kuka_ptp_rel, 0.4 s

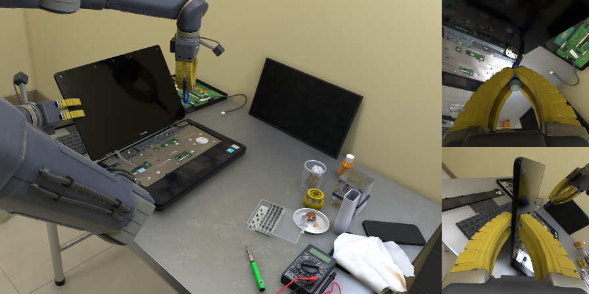R joints 41 -6 -93 97 0 -100 -100, 487 269 899, 89 35 -28, 45 -76 47, 10. L joints 81 9 -95 27 -117 92 -65, 820 205 905, 5 1 -100, 82 57 5, 0. Camera 19 -612 1428, 65 53 -54, 68 -72 11

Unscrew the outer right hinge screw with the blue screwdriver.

R: GRIP(7.4)
L: PTP_REL {A1 -0.46, A2 -0.36, A3 2.28, A4 -0.95, A5 -2.32, A6 0.99, A7 49.29}
